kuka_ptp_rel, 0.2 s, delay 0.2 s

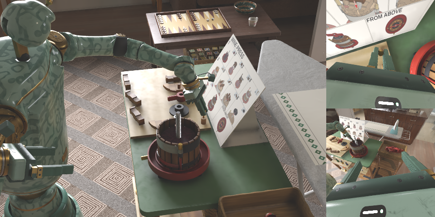R joints 9 56 78 136 -105 121 -52, 298 -378 451, 77 51 -38, 61 -75 26, 110. L joints 69 49 -67 79 -135 74 -9, 630 336 74, 39 -10 -92, -27 -96 -1, 14. Torso joints 281. Base. Camera 636 -1129 1172, -9 80 -60, 100 10 -3

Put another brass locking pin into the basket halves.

R: PTP_REL {A1 -0.02, A2 -0.03, A3 0.11, A4 -0.01, A5 0.02, A6 0.08, A7 -0.06}
L: PTP_REL {A1 1.14, A2 0.59, A3 -0.05, A4 1.09, A5 0.02, A6 1.51, A7 -0.09}
L: GRIP(0.0)
